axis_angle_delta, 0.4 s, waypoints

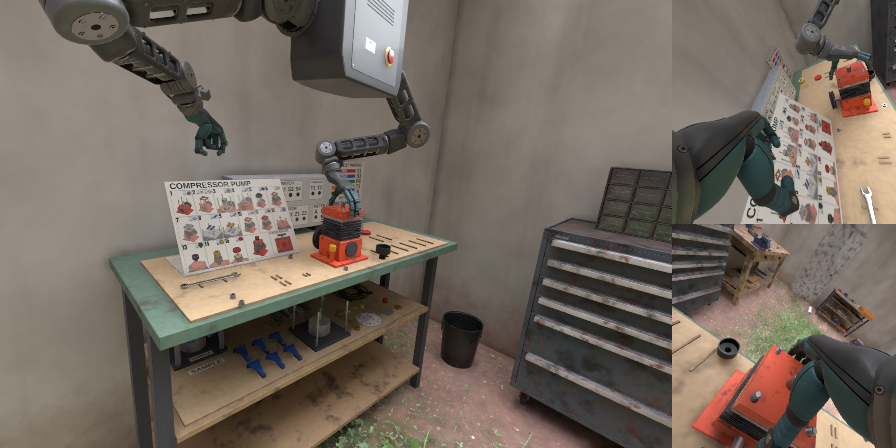R 104 -213 191, 1 1 -100, -97 25 -1, 96, tips 16 -21 118, 21 117 117, 4 115 120, -13 116 117. L 341 160 361, -1 0 -100, -26 97 0, 30, tips 15 -16 107, 16 -78 108, 6 -44 74, -10 -40 66. Base. Camera -484 791 425, 51 -83 -24, -84 -53 6

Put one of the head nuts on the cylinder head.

right position: 0.0 0.0 5.1; thumb: 0.0 0.1 0.0; index: 0.0 -0.3 0.2; middle: 0.0 0.0 0.0; ring: 0.0 0.0 0.0
left position: 0.0 0.0 0.0; gripper: 3.0; thumb: 0.0 0.0 0.0; index: 0.0 0.1 0.0; middle: 0.0 0.0 0.0; ring: 0.0 0.0 -0.1
base: 0.0 0.0 0.0
